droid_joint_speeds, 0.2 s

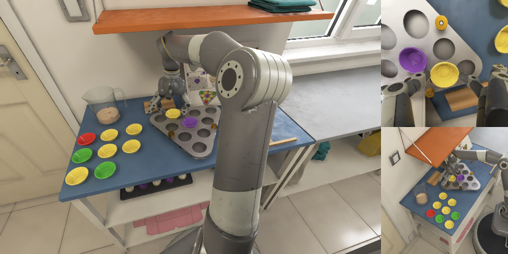R joints 51 24 47 87 -42 90 -82, 591 -143 824, 2 3 -100, 61 79 4, 66, tips 0 -45 176, 30 113 167, 0 44 178, -30 111 167. Torso joints 424. Base. Head -31 42. Camera 12 113 1300, 63 -38 -67, -52 -86 0

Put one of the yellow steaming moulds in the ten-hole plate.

[-0.03, 0.19, -0.10, -0.25, -0.15, 0.10, -0.25, 0.67, 0.000, 0.000, 0.000, 0.000, 0.000, 0.000, 0.000, 0.000, 0.000, 0.000, 0.000, 0.000, 0.000, 0.000, 0.000, 0.00, 0.00, 0.00]
